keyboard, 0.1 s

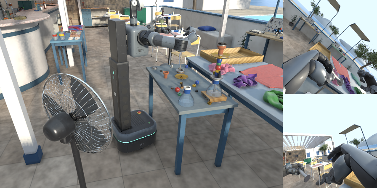R 428 341 1981, -36 36 86, 63 -59 50, 50, tips 17 14 124, 27 80 125, 6 80 125, -13 40 67. L 292 366 2191, 56 17 -81, -81 -6 -58, 10, tips 16 -33 123, 25 -60 125, 6 -59 124, -13 -42 57. Base. Camera 1492, -1 45 89, 100 1 0

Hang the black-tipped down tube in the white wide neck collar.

R> a14 r7 w12 i4 x1 L> r13 s4 k2 e1 l2 x10
